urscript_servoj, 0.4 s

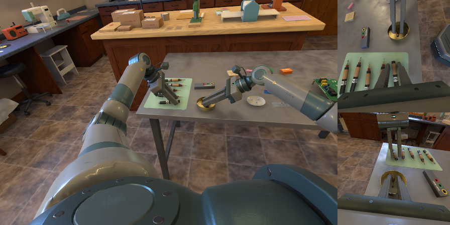R joints 47 12 -45 74 -106 59 -44, 727 93 21, 20 79 -58, 97 -24 0, 21. L joints 54 28 -34 65 -109 88 -74, 761 238 20, 13 -50 -86, -99 -1 -14, 28. Torso joints 623. Camera 77 205 526, 76 8 -65, 2 -99 -10
servoj([0.8233, 0.2046, -0.7845, 1.2842, -1.8414, 1.0342, -0.7677]) # right
rq_move(213) # right
servoj([0.9341, 0.4951, -0.5953, 1.1318, -1.8962, 1.5300, -1.2921]) # left
rq_move(199) # left
set_torso([0.623])

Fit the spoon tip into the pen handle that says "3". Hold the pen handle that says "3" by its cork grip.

servoj([0.8256, 0.2066, -0.7845, 1.2891, -1.8410, 1.0382, -0.7620]) # right
rq_move(255) # right
servoj([0.9357, 0.4956, -0.5920, 1.1333, -1.8953, 1.5355, -1.2908]) # left
rq_move(255) # left
